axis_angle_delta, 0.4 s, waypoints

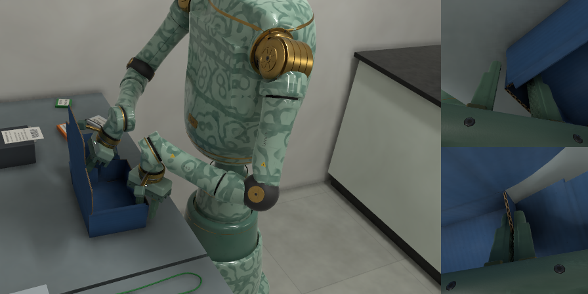R 439 -105 48, 53 -7 -85, -13 -99 0, 2. L 321 116 48, 4 -7 -100, 59 -81 8, 33. Base. Camera 731 1132 945, -44 -73 -52, -88 45 12

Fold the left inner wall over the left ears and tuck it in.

right position: 0.0 -0.1 -0.7; rotation: 0.04 1.00 -0.04 1.3; gripper: 0.0
left position: 1.0 0.6 -0.6; rotation: 0.01 0.47 -0.88 23.2; gripper: 3.7
base: 0.0 0.0 0.0
